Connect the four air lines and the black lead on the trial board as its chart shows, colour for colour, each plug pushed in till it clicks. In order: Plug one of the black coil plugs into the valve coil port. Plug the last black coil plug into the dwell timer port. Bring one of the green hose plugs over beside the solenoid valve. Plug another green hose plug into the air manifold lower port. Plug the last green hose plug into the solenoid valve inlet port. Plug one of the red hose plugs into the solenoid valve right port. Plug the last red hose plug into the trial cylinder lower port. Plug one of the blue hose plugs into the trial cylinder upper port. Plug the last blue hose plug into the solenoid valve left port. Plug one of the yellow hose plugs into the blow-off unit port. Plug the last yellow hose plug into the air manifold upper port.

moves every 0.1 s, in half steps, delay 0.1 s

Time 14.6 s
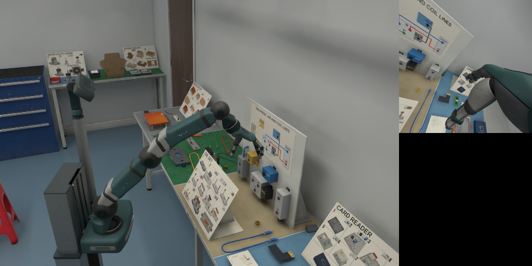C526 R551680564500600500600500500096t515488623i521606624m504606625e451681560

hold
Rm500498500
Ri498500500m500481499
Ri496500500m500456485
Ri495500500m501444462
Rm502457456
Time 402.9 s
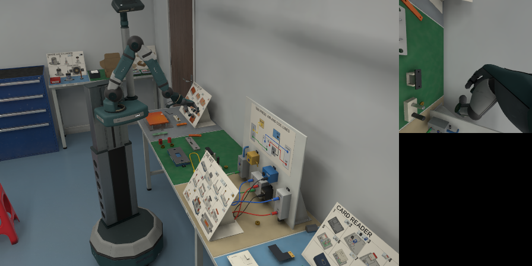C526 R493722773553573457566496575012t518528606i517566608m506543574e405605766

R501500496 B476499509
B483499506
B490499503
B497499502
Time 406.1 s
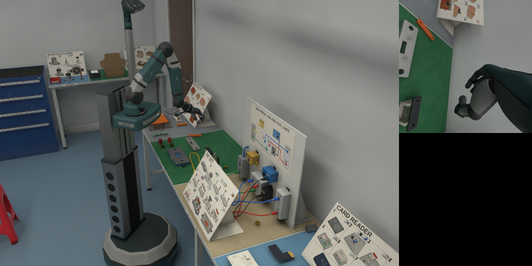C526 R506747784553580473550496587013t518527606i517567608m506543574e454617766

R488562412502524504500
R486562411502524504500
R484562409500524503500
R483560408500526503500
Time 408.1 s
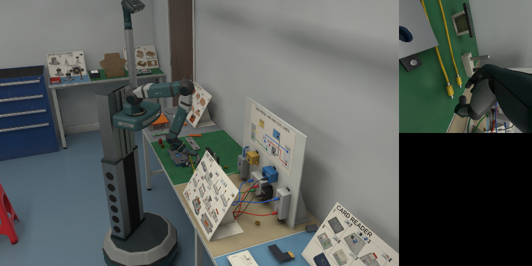C526 R494793718521584449592500538013t518527606i517567608m506543574e483662725

R502540504
R502540504
R500534503500500500500
R500526503
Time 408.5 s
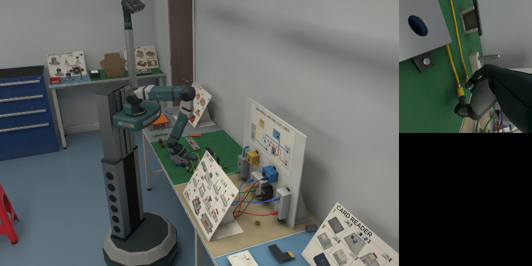C526 R494801719521584450592500538013t518527606i517567608m506543574e484671725

R499518502
R499508502500500500500
hold
hold
hold
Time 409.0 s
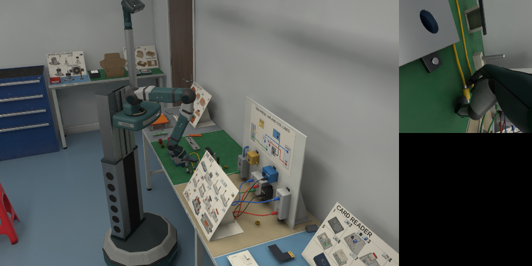C526 R494803719521584450592500538013t517527606i517566607m506543574e485673725

R500502500t500505500i500495500
R500504500
hold
Ri500496501
Ri500496501
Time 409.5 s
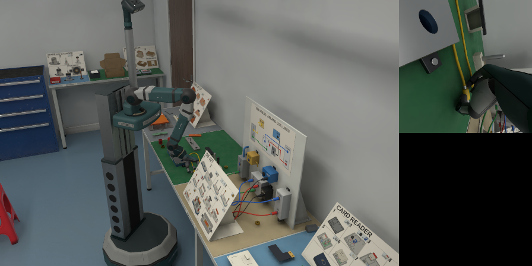C526 R494803719521584450592499538006t517532606i518563607m506543574e485673725

Rt500497501i500496501
Ri500495500
Rt500501499i500498499
Rt501508497i501494497m500500498
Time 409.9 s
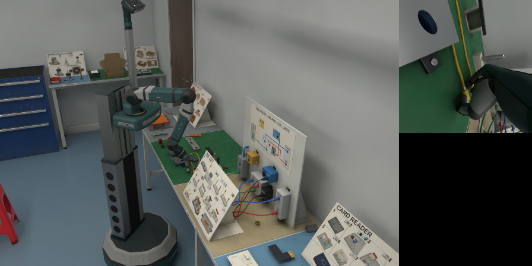C526 R494803719521584450592499538006t517530606i518559607m506543574e485673725

Rt502513494i502490494m500500497
Rt502514494i502489494m500500497
Ri502488494m500500497
Rt503516493i503486493m500500497
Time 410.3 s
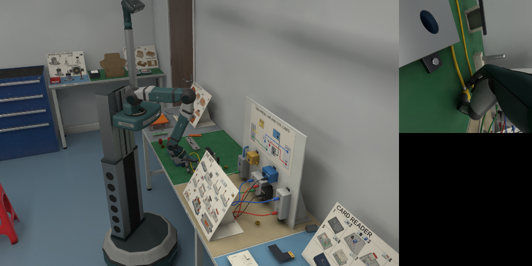C526 R494804719521584450592500538003t517533606i518559606m506544571e485673725

R500496500t503520489i504482489m500500497
R501488498t503521488i504481488m500500497
R504478498i504481488m500500497
R504470498497498500500t502517490i503485491m500500497
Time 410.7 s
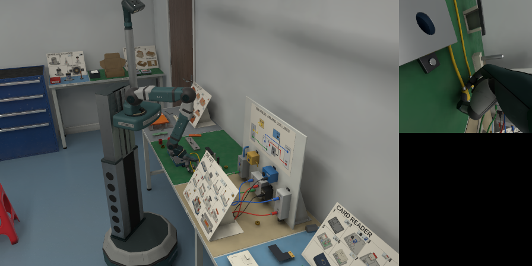C526 R494801719521584450592500538003t518534607i519558607m506544567e484671725

R507460498t501513493i502488494m500500497
R511452495497498500500t501511494i501490495m500500497
R512444494496496502500
R515438493494496501500m500501498
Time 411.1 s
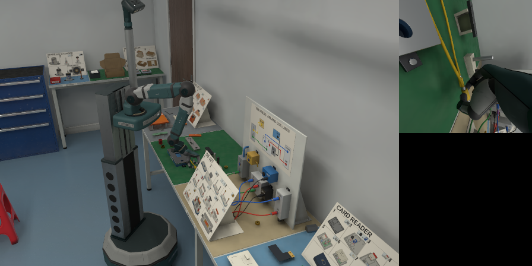C526 R496791718521583448591502541003t517533607i518558607m506544564e482659725

R516430492494496501500
R519422491493494502500
R519412491493492502500
R520406493492492501500
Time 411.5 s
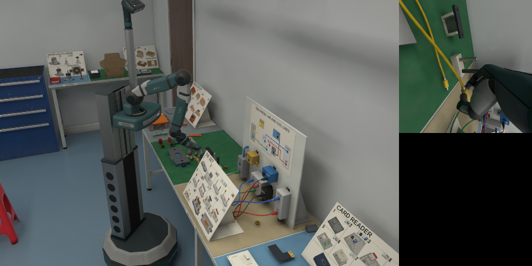C526 R500774716523581445589505544003t517533607i518558607m506545562e475640727

R521400491489492502500
R523396489489490502500
R520394490489490502500
R520394490487490501500
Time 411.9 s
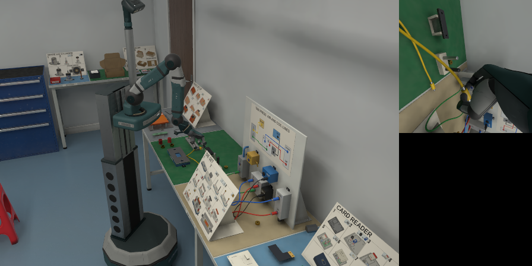C526 R505752714526576441586509550003t517534606i518558607m506545562e459619731

R517394490486488499500
R516392492484486501500
R513392492483486500500
R510394493484486498500
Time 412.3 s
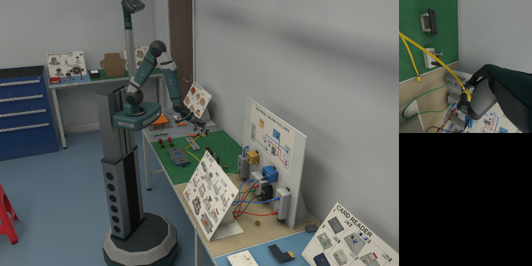C526 R509728713533569435581516557003t517534606i518558607m506545562e437603736

R510394493484488498500
R511392491482488497500
R511392488481488499500
R511392485481488499500
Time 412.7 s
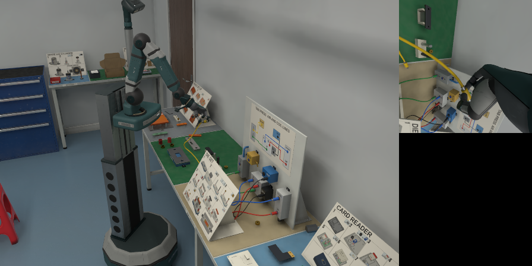C526 R511705711540559430575522562003t517534606i518558607m506545562e415596741

R512394484483490500500
R517398480483490500500i502489494
R522402474483492500500t501510495i502490495
R528408468483494500500
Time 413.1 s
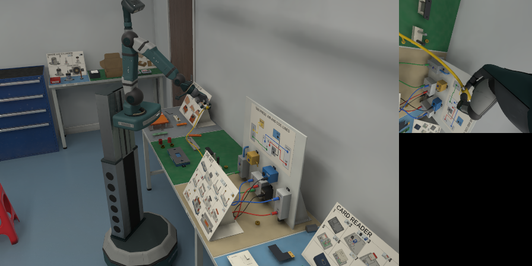C526 R515682707546550426570530564003t517534606i518558607m506545562e401595744

R539420464481494499500
R548434461479492495500t501511494i502489494
R555448458478492493500t502513493i503487493
R557456455478494493500t502516491i503485491
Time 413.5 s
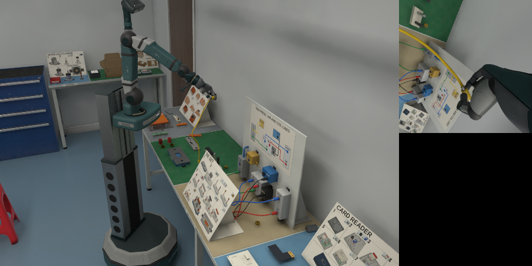C526 R525667699551537423568538563003t517534606i518558607m506545562e404595743

R561464453478494493500t502518490i503484490
R565472451478494493500t503520488i504482488
R569482454479494492500t503522486i504480486
R567492455477496491500
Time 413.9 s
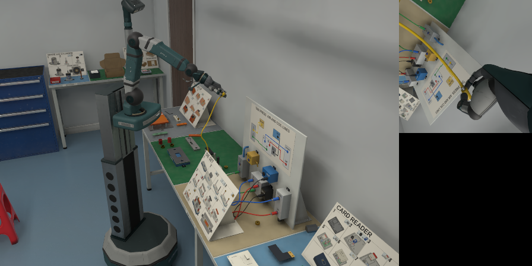C526 R539660689556522420567545559002t517535606i519558607m506545562e416596739

R564502460478496489500
R560508465478496489500t503521487
R554512470480496490500
R548512475481496491500
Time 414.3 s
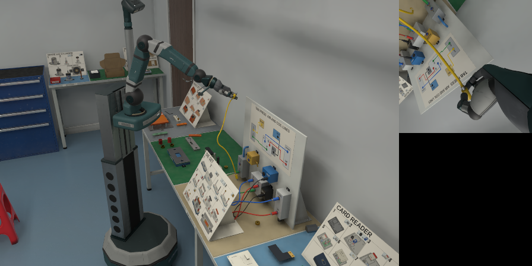C526 R553660681559506420568549554002t517535606i519558607m506545562e429600734

R541512481486498492500
R535514483488498493500
R528512486489498495500t503519488i504481487
R521510491491498496500t503517490i504483489m500501500
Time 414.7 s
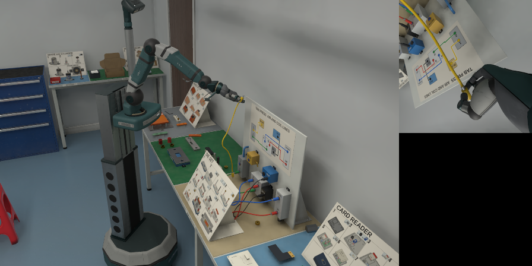C526 R561663676561495421570551550002t517535606i519558607m506545562e437604731

R514504495t502513493i503486492m500501499
R507502498497500498500t501509496i502490495
hold
Rt501509495
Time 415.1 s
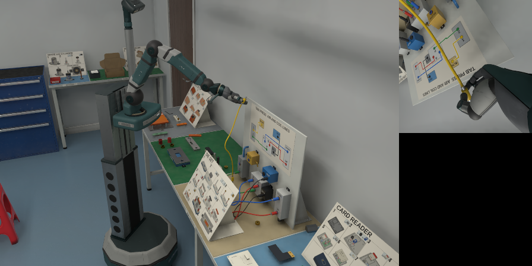C526 R563663676561492421570551549003t517534606i518558608m506546562e440605730

hold
hold
hold
hold
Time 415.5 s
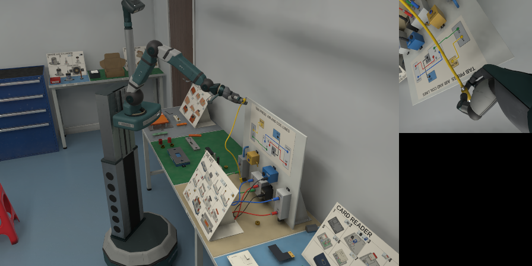C526 R563663676561491421570551549003t517534606i519558608m506546561e440605730

hold
hold
hold
Rm500500501
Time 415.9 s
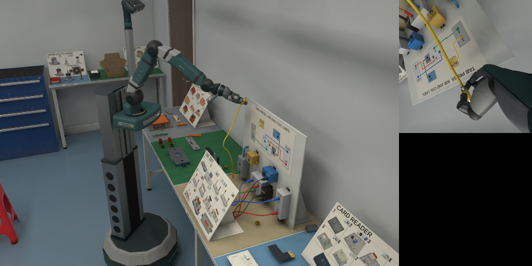C526 R563663676561491421570551549003t517534606i519558608m506546561e440605730

hold
hold
hold
hold
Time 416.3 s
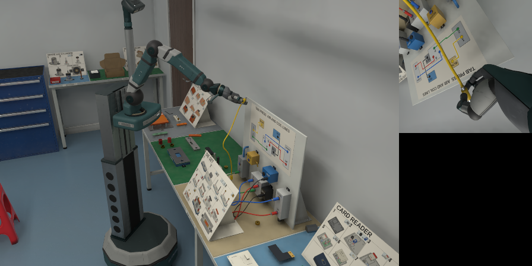C526 R563663676561491421570551549003t517534606i519558608m506546562e440605730

hold
hold
hold
hold
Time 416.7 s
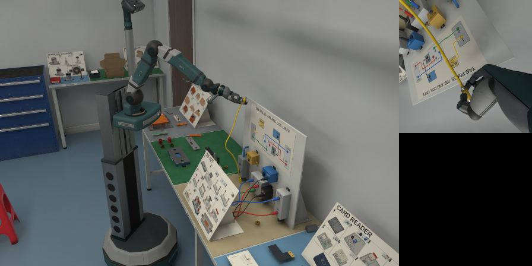C526 R563663676561491421570551549003t517534606i519558608m506546562e440605730

hold
hold
hold
hold
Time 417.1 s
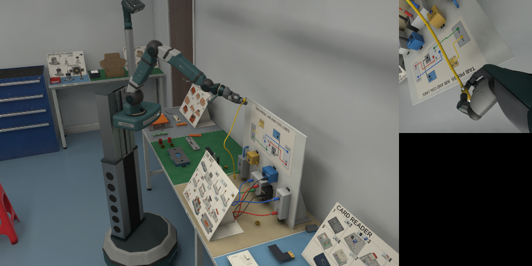C526 R563663676561491421570551549003t517534606i519558608m506546562e440605730

hold
hold
hold
hold
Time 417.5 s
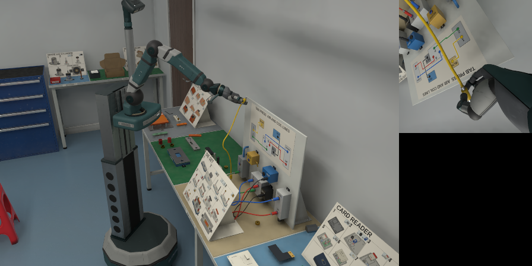C526 R563663676561491421570551549003t517534606i519558608m506546562e440605730

hold
hold
hold
hold
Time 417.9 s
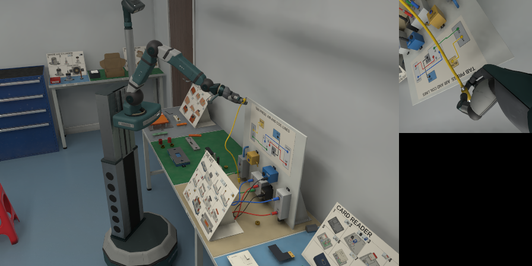C526 R563663676561491421570551549003t517534606i519558608m506546562e440605730

hold
hold
hold
hold
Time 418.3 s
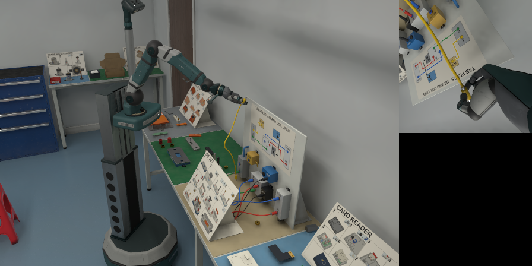C526 R563663676561491421570551549003t517534606i519558608m506546562e440605730

hold
hold
hold
hold
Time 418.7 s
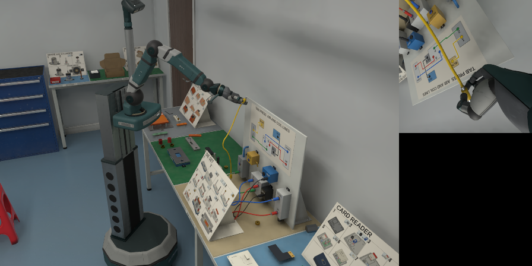C526 R563663676561491421570551549003t517534606i519558608m506546562e440605730

hold
hold
hold
hold
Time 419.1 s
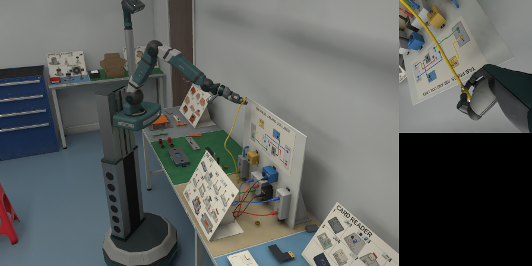C526 R563663676561491421570551549003t517534606i519558608m506546562e440605730

hold
hold
hold
hold
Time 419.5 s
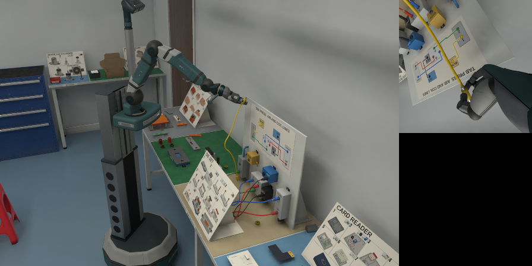C526 R563663676561491421570551549003t517534606i519558608m506546562e440605730

hold
hold
hold
hold
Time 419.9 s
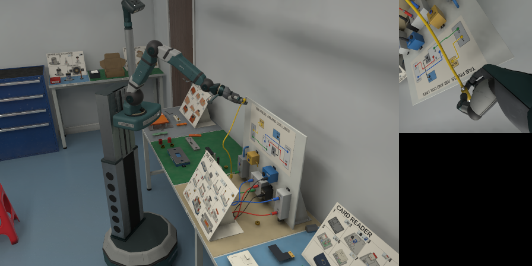C526 R563663676561491421570551549003t517534606i519558608m506546562e440605730

hold
hold
hold
hold
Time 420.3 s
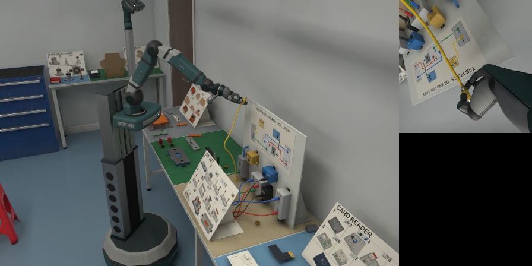C526 R563663676561491421570551549003t517534606i519558608m506546562e440605730

hold
hold
hold
hold
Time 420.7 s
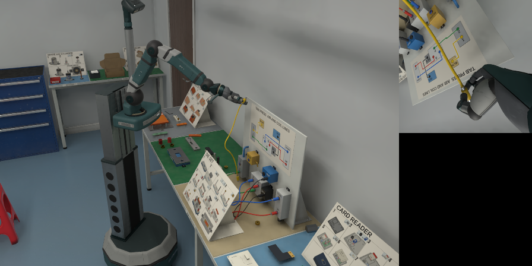C526 R563663676561491421570551549003t517534606i519558608m506546562e440605730

hold
hold
Rt502509496i502490494
hold
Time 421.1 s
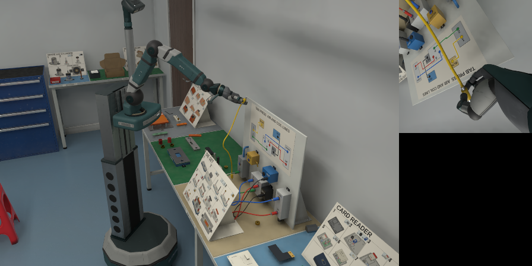C526 R563663676561491421570551549003t518534606i519558607m506546562e440605730

hold
hold
hold
hold
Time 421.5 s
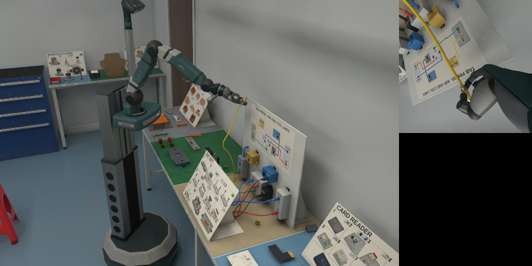C526 R563663676561491421570551549003t518534606i521558607m506546562e440605730

hold
hold
hold
hold
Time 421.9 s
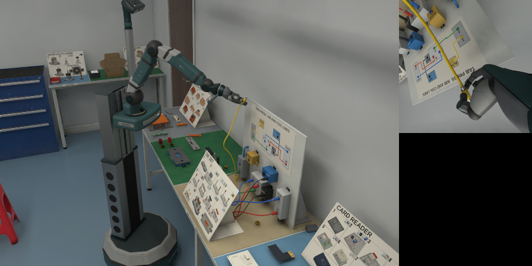C526 R563663676561491421570551549003t518534606i521558607m506546562e440605730

hold
hold
hold
hold
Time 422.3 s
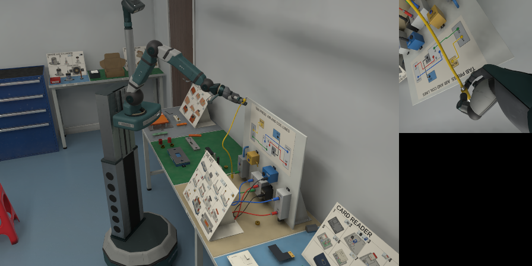C526 R563663676561491421570551549003t518534606i521558607m506546562e440605730

hold
hold
hold
hold
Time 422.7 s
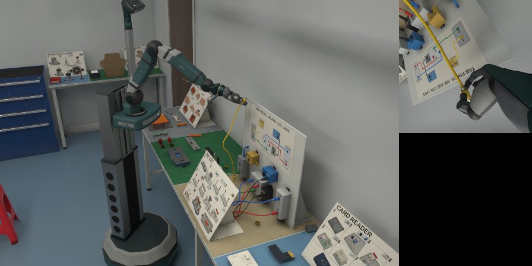C526 R563663676561491421570551549003t518534606i521558607m506546562e440605730

hold
hold
hold
hold
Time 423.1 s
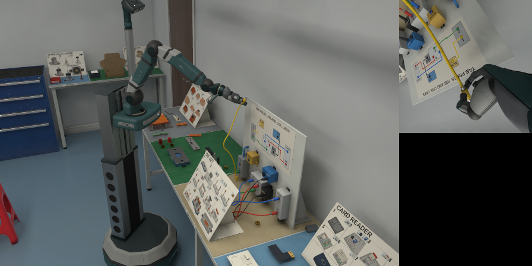C526 R563663676561491421570551549003t518534606i521558607m506546562e440605730

hold
hold
hold
hold
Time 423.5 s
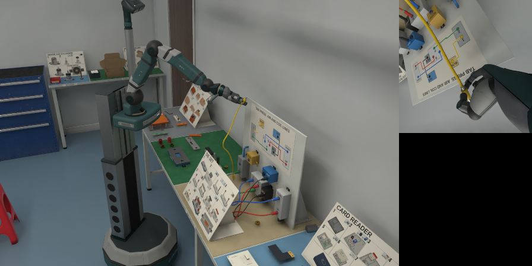C526 R563663676561491421570551549003t518534606i521558607m506546562e440605730

hold
Rt503510496
hold
hold
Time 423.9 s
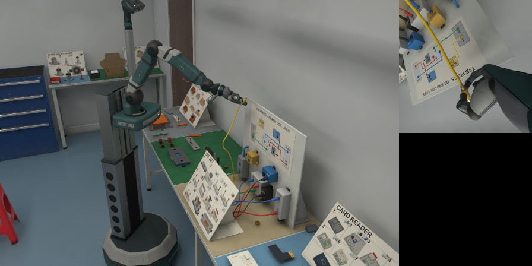C526 R563663676561491421570551549003t519534606i521558607m506546562e440605730

hold
hold
hold
hold
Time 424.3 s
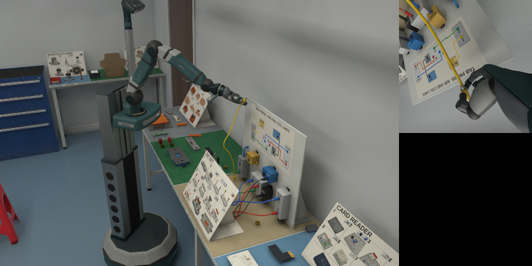C526 R563663676561491421570551549003t520534606i521558607m506546562e440605730

hold
hold
hold
R505506486506504499500
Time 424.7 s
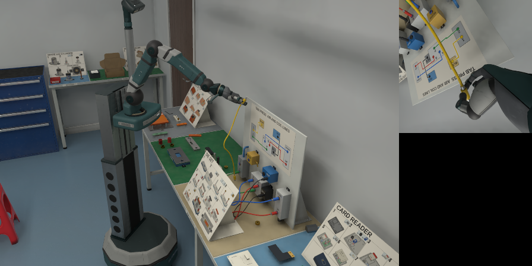C526 R563663676561491421570551549003t520534606i521558607m506546562e440605730

R511512468510506497500
R516522455512508497500
R519530450516510499500
R516540455516510505500
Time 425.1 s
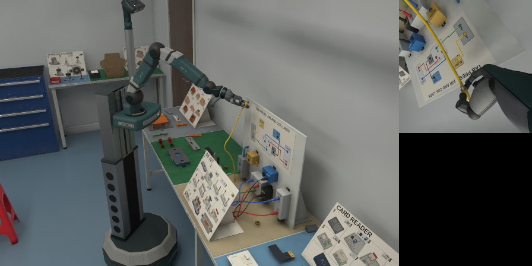C526 R566668667556498417574546549003t520534607i521558607m506546562e445609726

R513548462516508509500t501511495i500489494
R507556478514506515500i500490494
R501562491513502522500t501510495i500491495
R496562505511500525500t501511494i501490494
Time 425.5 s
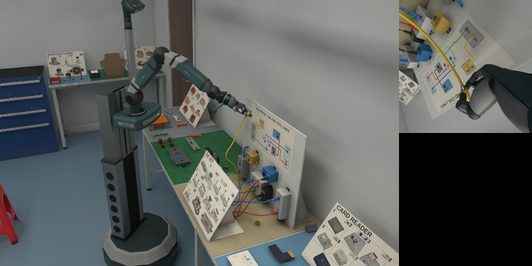C526 R567680661552513415571548551003t520534606i519558607m506546562e450614723

R493562517508496526500
R488568523508494530500t501511495i502491495
R487574525507492535500t501510495
R482580524506492536500t500512494i502489494
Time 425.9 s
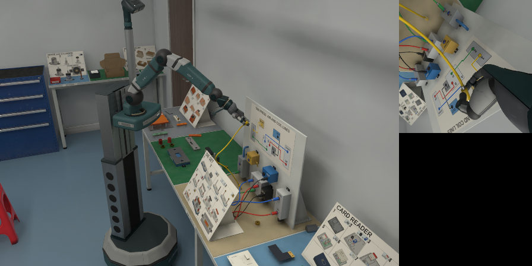C526 R565695666550529418557560556003t520534606i519558607m506546562e454616722

R477588525506490536500t501515492i503487492
R472590524504488538500t501514493i503488493
R472590522503486537500t501515492i503487492
R471590516500482534500t501517491i503485491
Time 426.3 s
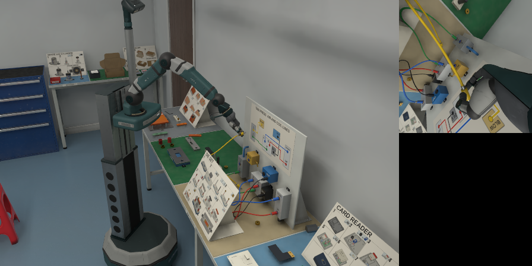C526 R559715671547544424534571562003t520534606i518558607m506546562e459621721

R472590512497478535500t501516491
R474586506494472532500t500514493i502487493
R479580502492466529500t500511494i502489494
R484572498488462526500t500509496i500491495
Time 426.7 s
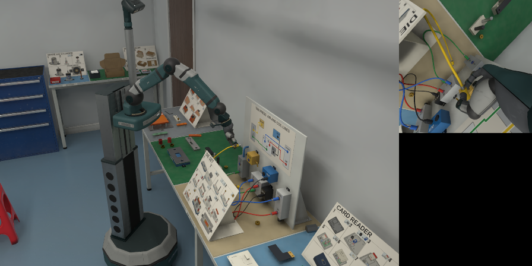C526 R554734673551552432503578562002t518534606i524557607m506546562e465629718

R489566495489462522500i497491494
R493562492490466517500i498490494
R498558493492470514500
R502548497495478511500
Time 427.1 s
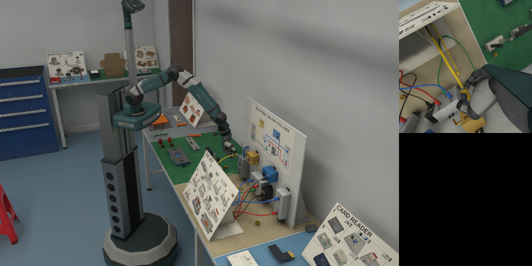C526 R553748672560555442477581553003t519534606i518558607m506546562e470637715

R504538501498488506500t502510495i502491495
R503520502
R502506501500498500500
hold
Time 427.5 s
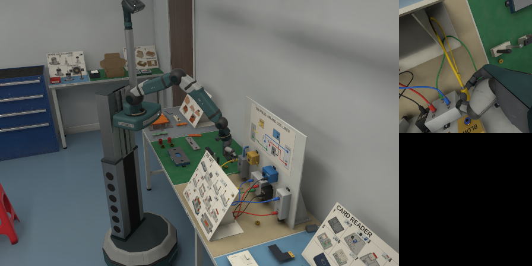C526 R554753672562556445471581551003t520534606i519558607m506546562e472641715

R498498499500500500500
hold
hold
hold
